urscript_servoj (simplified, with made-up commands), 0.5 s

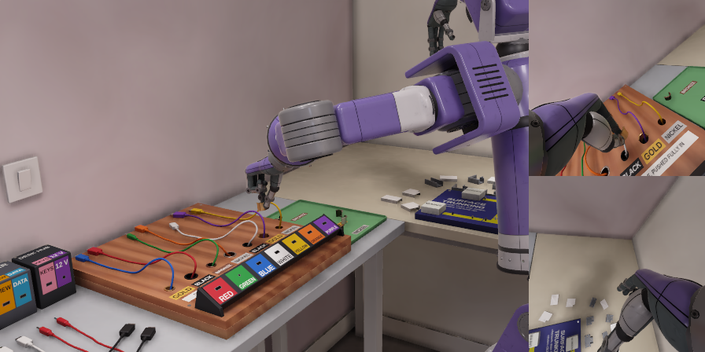R joints 135 27 -96 18 -90 106 -171, 562 -368 436, -44 18 -88, 83 -29 -47, 96, tips 15 -12 123, 21 106 124, 4 106 125, -13 107 122. L joints 79 89 -80 126 35 -51 70, 441 365 143, 15 3 -99, -97 -18 -15, 0, tips 15 -41 124, 17 -53 126, 7 -44 66, -10 -41 59. Torso joints 490. Base. Camera -763 1141 645, 80 -52 -29, -55 -83 -5
right: servoj([2.3507, 0.4742, -1.6723, 0.3063, -1.5628, 1.8445, -2.9773])
right: rq_move(0)
right: set_thumb([0.015, -0.012, 0.123])
right: set_index([0.021, 0.106, 0.124])
right: set_middle([0.004, 0.106, 0.125])
right: set_ring([-0.013, 0.107, 0.122])
left: servoj([1.3848, 1.5598, -1.3932, 2.1992, 0.6067, -0.8830, 1.2185])
left: rq_move(255)
left: set_thumb([0.015, -0.041, 0.124])
left: set_index([0.017, -0.053, 0.126])
left: set_middle([0.007, -0.044, 0.066])
left: set_ring([-0.010, -0.041, 0.059])
set_torso([0.490])
set_base([0.000, 0.000, 0.0000])

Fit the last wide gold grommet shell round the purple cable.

left: servoj([1.3281, 1.5204, -1.4283, 2.1674, 0.4111, -0.7923, 1.3628])
left: set_thumb([0.016, -0.047, 0.122])
left: set_index([0.018, -0.046, 0.124])
left: set_ring([-0.010, -0.042, 0.059])
set_base([0.000, 0.000, -0.0001])
